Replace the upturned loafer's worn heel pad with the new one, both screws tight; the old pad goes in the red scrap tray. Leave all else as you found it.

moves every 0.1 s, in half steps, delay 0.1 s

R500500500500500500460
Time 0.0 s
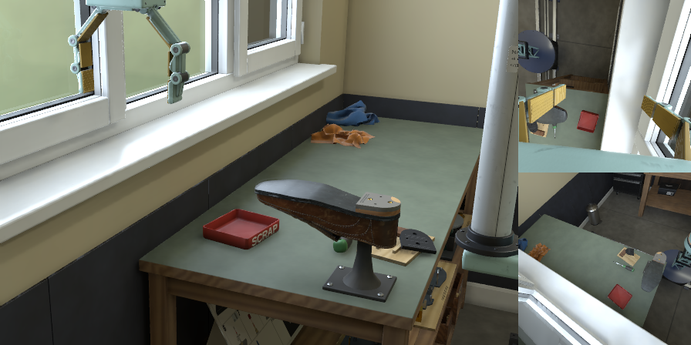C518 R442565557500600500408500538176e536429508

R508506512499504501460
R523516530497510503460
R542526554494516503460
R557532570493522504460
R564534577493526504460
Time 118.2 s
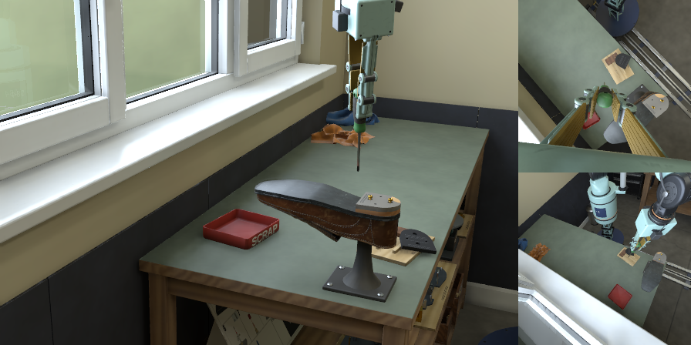C518 R556578612507597522515521403030e631425641

R504534537515570513500
R506536536516570515500
R505538534518570516500
R505540531518570516500
R503540530518570519500
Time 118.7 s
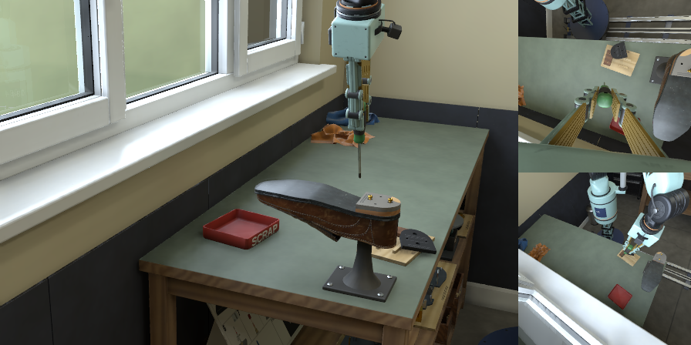C518 R557587621511595529456531416030e626430640

R505542528519568520500
R506544527519568520500
R505546526520566522500
R506546524522566523500
R504546521520566525500
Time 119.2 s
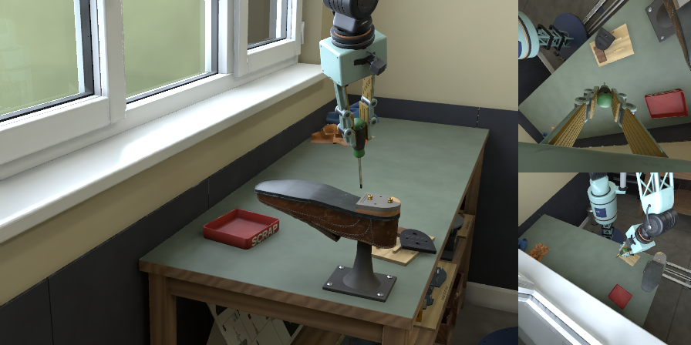C518 R558599629516591538408528471030e617439636

R504548521522566526500
R505550520522564526500
R505562517522558526500
R502572511518550525500
R496582496507530516500
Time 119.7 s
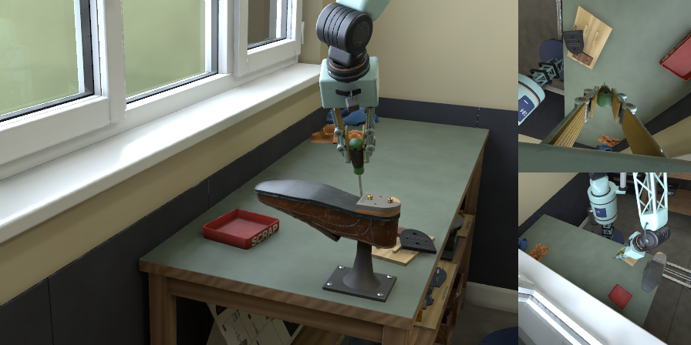C518 R559614634519587545405505531030e609451632

R491584478493510510500
R486572464477500511500
R483560456464498517500
R484554457455498520500
R486556461450500520500
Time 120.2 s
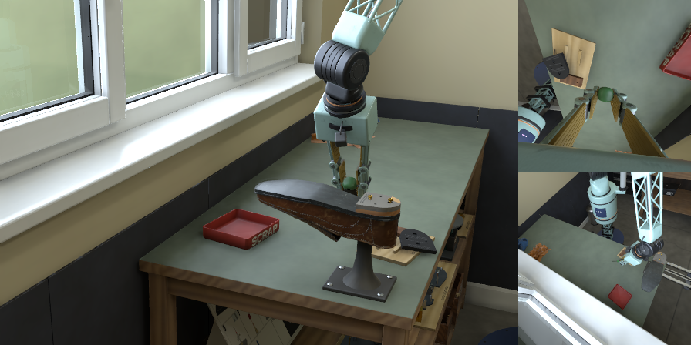C518 R556632628515592536408500539031e604458630

R487560468450500520500
R488564476451500518500
R489562483464500514500
R490554490476500509500
R495540494
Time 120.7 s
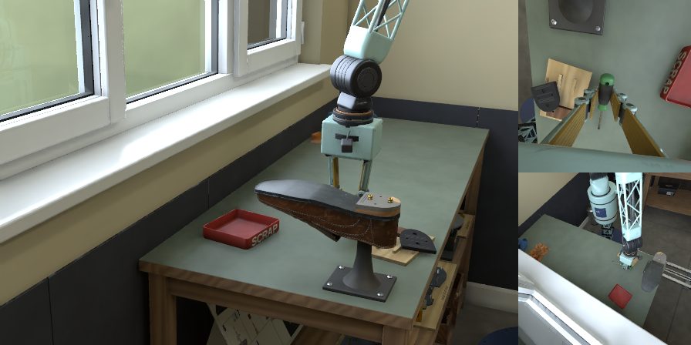C518 R553649620500600501408499539031e600458639

R497528497
R500512497
R500502500499500501517
hold
hold
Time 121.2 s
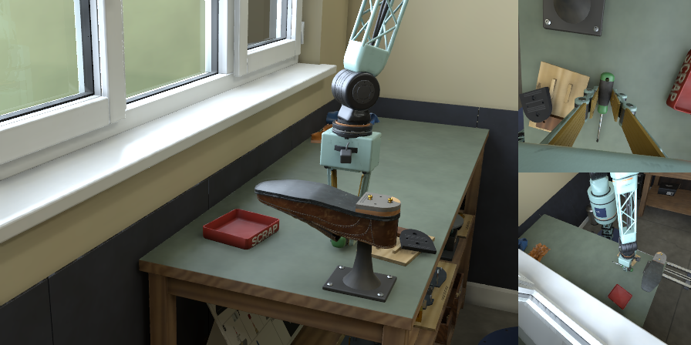C518 R553655619498600496408500539036e596462640

hold
hold
hold
R501474501
R504444507
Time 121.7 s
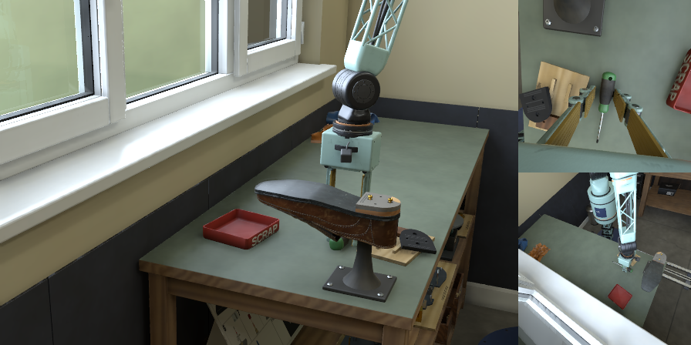C518 R553654619498600495408500539048e597461641

R511416523
R516408537500498500500
R518404540501490499500
R522406532504478499540
R518434508507456499540
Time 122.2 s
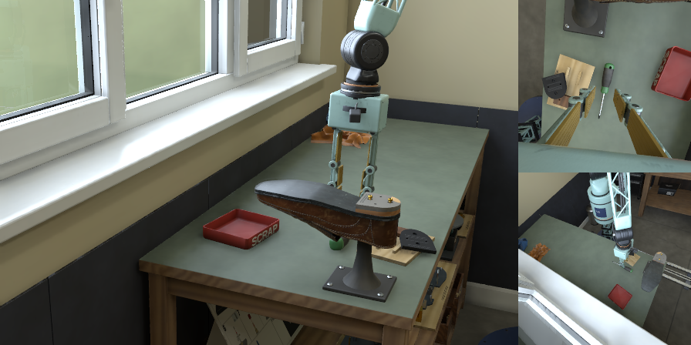C518 R556632626497600495406499535048e607444648

R513462482510436499540
R510480466514428498540
R510480464514426498540
R508478465513428499540
R507480466513428499540
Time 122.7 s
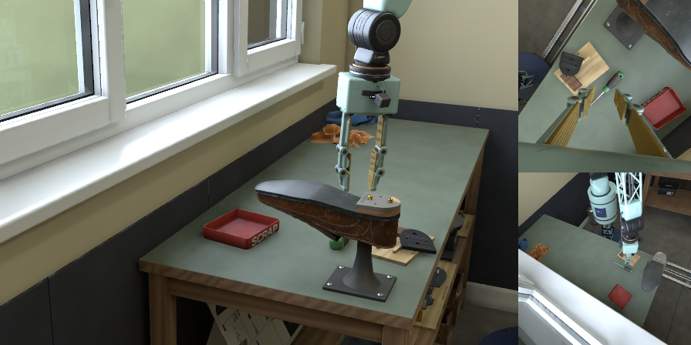C518 R560622620497600503405498470065e617436643

R508480465513428499537
R508480465514430500500
R507480466516430499500
R507482463516430499500
R505482465517432498500
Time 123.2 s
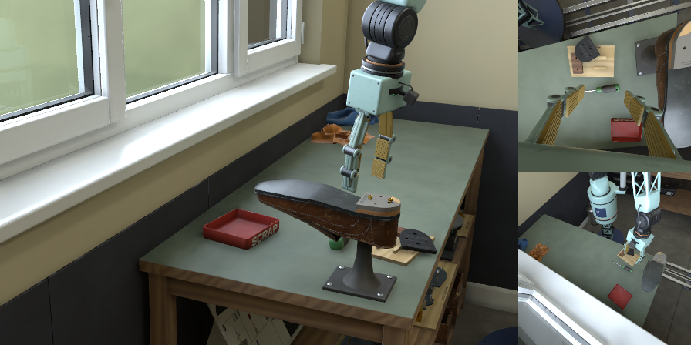C518 R561617612493599512438505421102e622435635

R507482463517432498500
R505482465519432496500
R505482465519432496500
R505484465520432498500
R505484465521434496500
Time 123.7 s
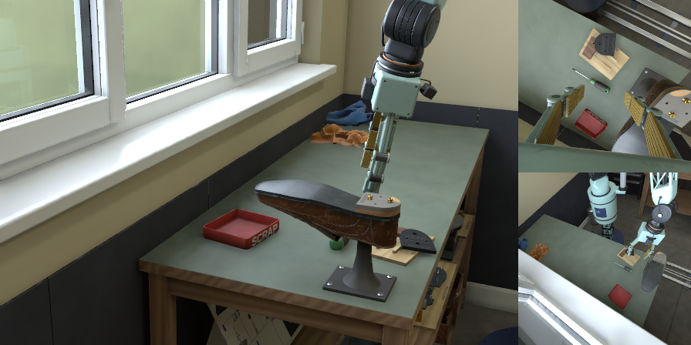C518 R563612602486597521498521402102e629434626

R507484463523434495500
R506484462523434495500
R506484462524434497500
R504484463527436497500
R506486462528436495500
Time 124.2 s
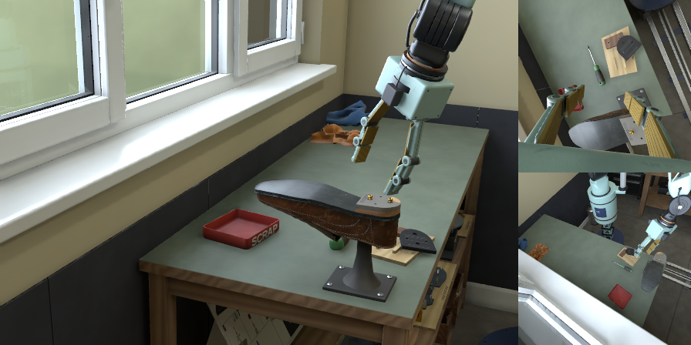C518 R564608593474592528555538426102e637434616

R507486463528436495500
R505484465528438495500
R506484462531438495500
R506486462533438494500
R507486463534440495500
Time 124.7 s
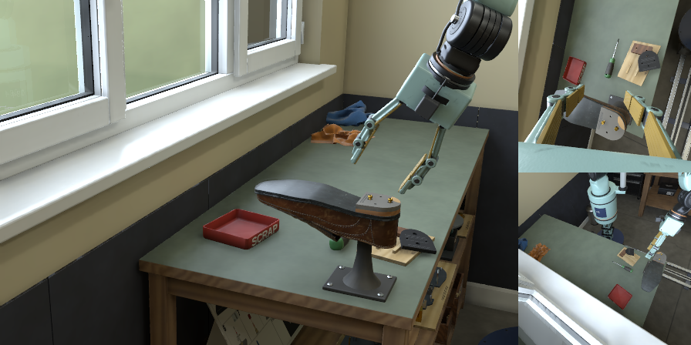C518 R566604583461586534586547481102e644436607

R506486462534440495500
R506486462535440497500
R507486461537442496500
R507486463538444497500
R507486461538444497500
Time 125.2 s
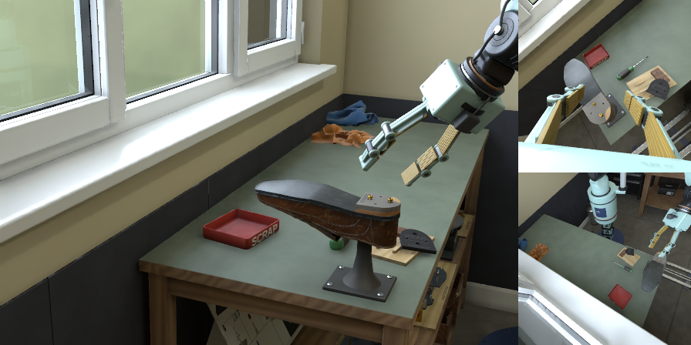C518 R567600573447577535582537544102e652438598

R508488462541444497500
R507488461541446497500
R506492462542448499500
R497504473535456500500
R489522483528466501500
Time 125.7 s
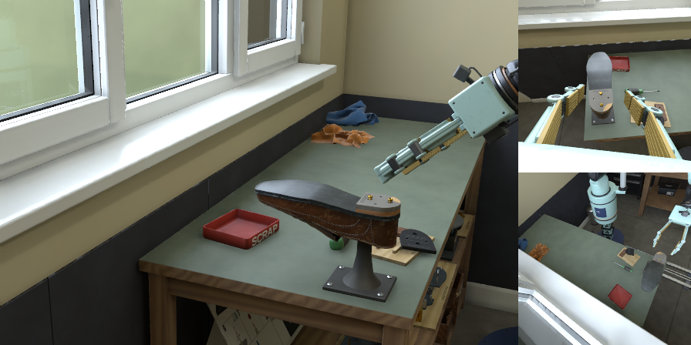C518 R569597563433567532549508587102e659440590

R482532495514482500500
R483530502504494502500
R489516505
hold
hold
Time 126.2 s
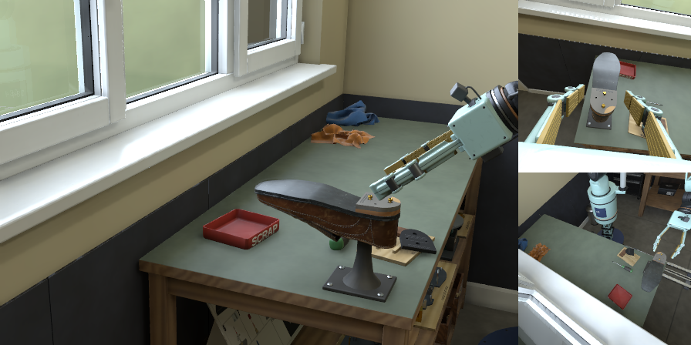C518 R566603562429563530539500592102e656447586

hold
hold
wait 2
R494508503
R489514505
R483522508
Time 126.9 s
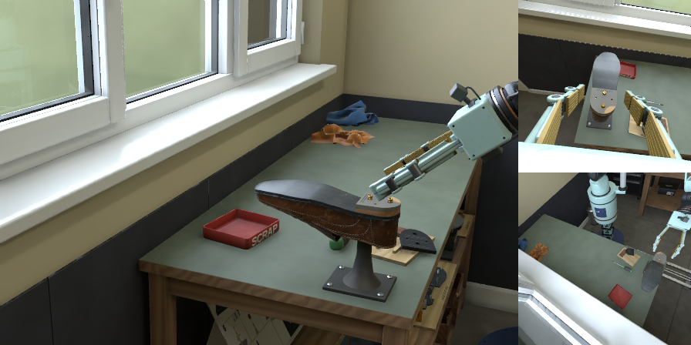C518 R565604563429563530539500592102e656447586

R484522507
R489520505
R493518504
R496514504
R496510501
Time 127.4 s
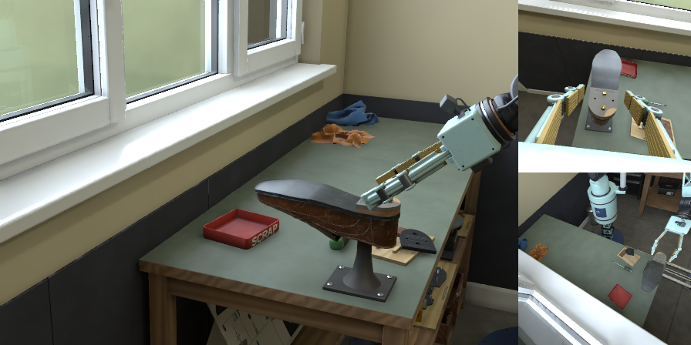C518 R562609564429563530539500592102e652451584

hold
R500500500
R500500500500498500460
R500500500500498500460
R500500500500500500460
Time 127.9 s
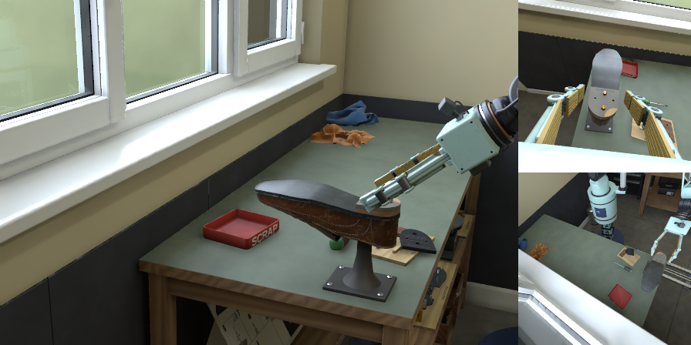C518 R561610564428563529538500592102e652452584

hold
R500500500500500500460
R500500500500500500460
R500500500500500500490
R500500500500500500490
R500500500500500500490
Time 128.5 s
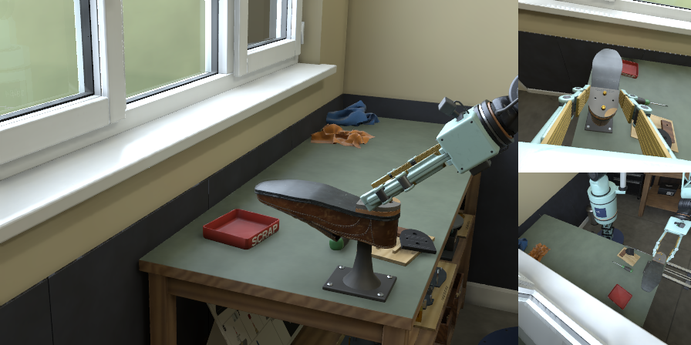C518 R561610564428563529538500592075e652452584

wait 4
R500496500
R500490500
R500478500
R498468504
R488454514
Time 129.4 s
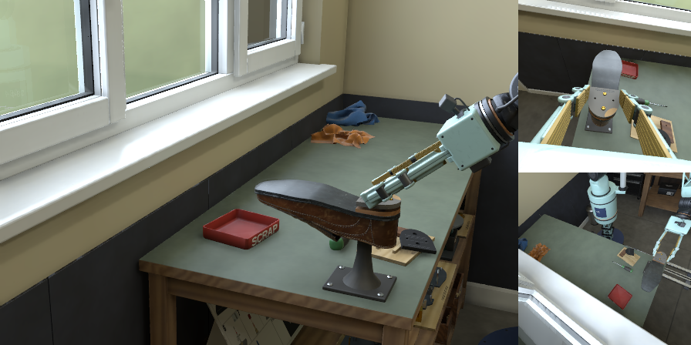C518 R561608564428563529538500592076e652450585

R474446527
R453456549
R434472567
R422484575
R422488575
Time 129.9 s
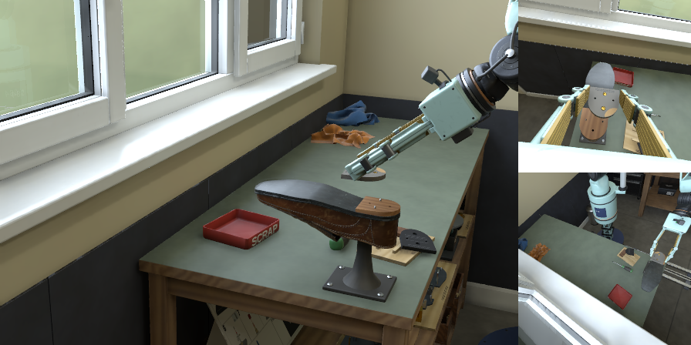C518 R552597574429564529538500592076e649441596

R424494574
R421504577
R422510575
R424516574
R425524572
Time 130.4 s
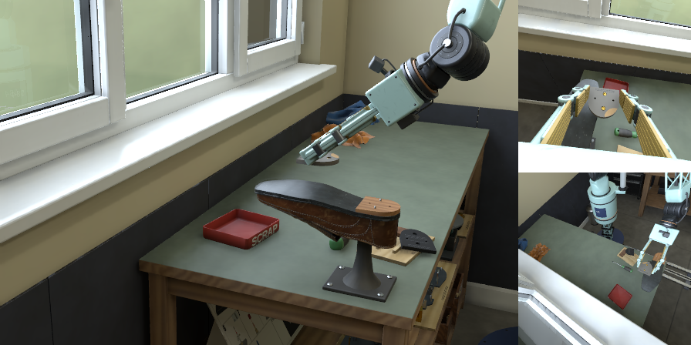C518 R531597594429564530539500592076e635441610

R425532572
R427540568
R430546566
R433556563
R437564559
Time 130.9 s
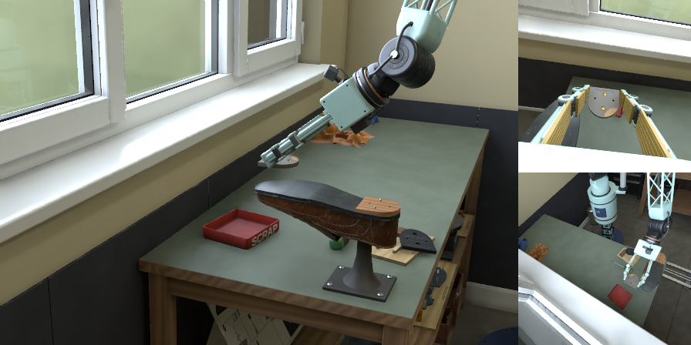C518 R512606613429564530539499592076e618448620

R439570555
R443576550
R448582543
R451588538
R461588528
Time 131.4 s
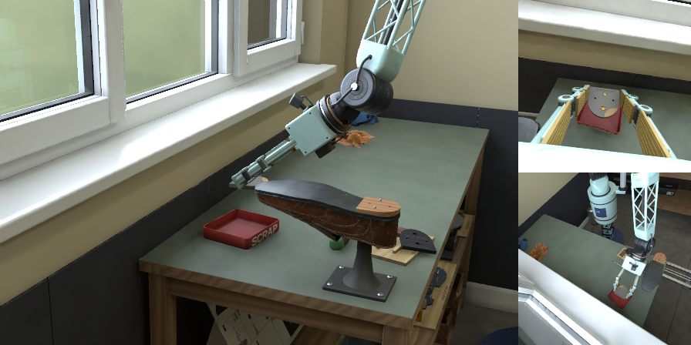C518 R496625627429564530539499592076e601465626

R471584516
R487566501
R500544492
R506520489
hold
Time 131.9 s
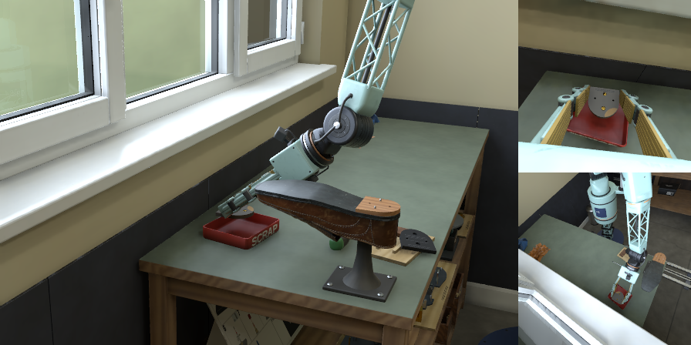C518 R490643631428563530539500592076e592481627

hold
R500500500
hold
hold
hold
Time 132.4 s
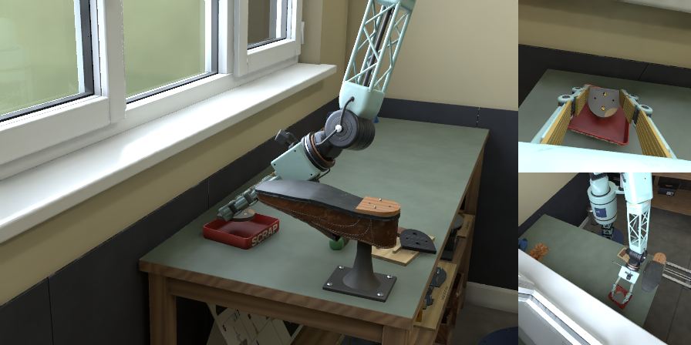C518 R490644630428563529538500592076e592482626

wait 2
R512500492500496500500
R522504485500490500500
R526514484500488500500
R522528488500490500500
R512538492500494500500
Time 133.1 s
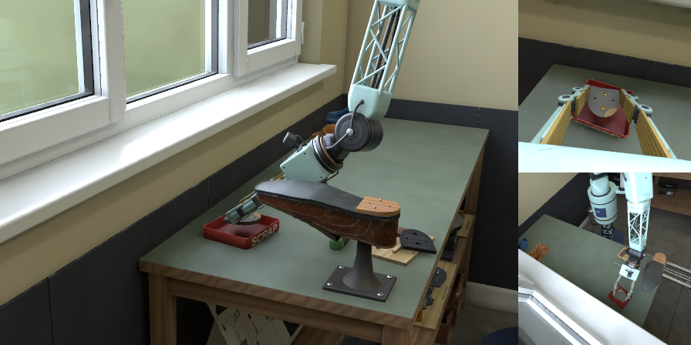C518 R494646628427563525532500595076e592481625

R503538497
R499528501
R501518501
R503512500
R500510500
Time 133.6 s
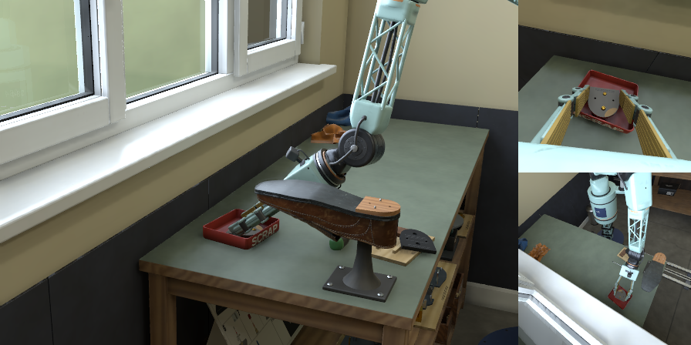C518 R495654627426563524531500595076e590488624

hold
R500500500500500500510
R500500500500500500507
hold
hold
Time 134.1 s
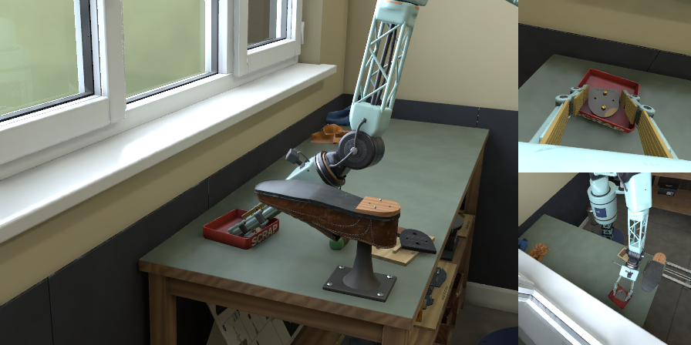C518 R495655627426563524531500595083e590489624

hold
hold
R500474500
R500446503499504499519
R506430519489518494500
R514438533478534491500
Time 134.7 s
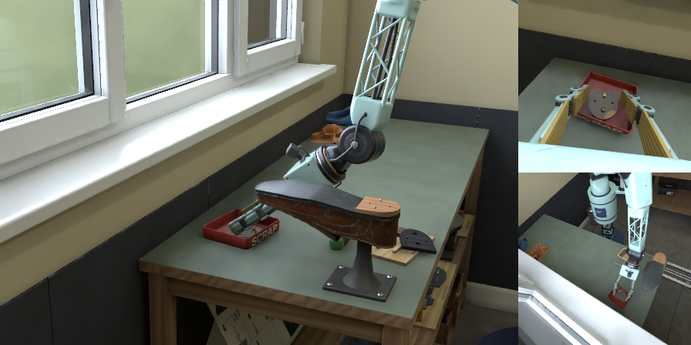C518 R495649627426563524531501595083e591484625

R520446542471546489500
R526454539468550489500
R530462538465552489500
R536464535462552489500
R541464533461552487500
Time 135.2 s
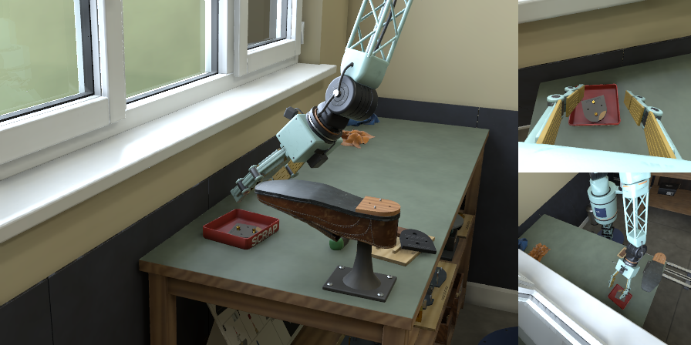C518 R501635637442575531565520574102e597466633

R544466530459550489500
R547468527461550490500
R552470523461552490500
R557472518461552490500
R560472518459552492500
